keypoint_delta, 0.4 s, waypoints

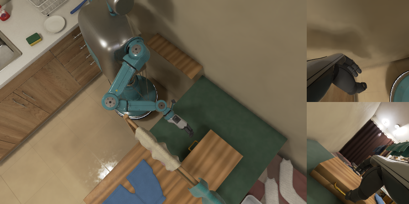R 126 1259 282, 39 84 -38, 60 -55 -58, 67, tips 15 6 125, 22 88 125, 4 88 125. L -335 1714 1153, -10 94 -32, -27 -34 -90, 30, tips 15 -24 124, 21 -69 125, 4 -69 125. Base. Camera 2226, -5 94 35, 100 6 0

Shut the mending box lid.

R500500501492507506508493492t500494500i500505500m500507500 L501500500498499495501502503t500500500 B500500500
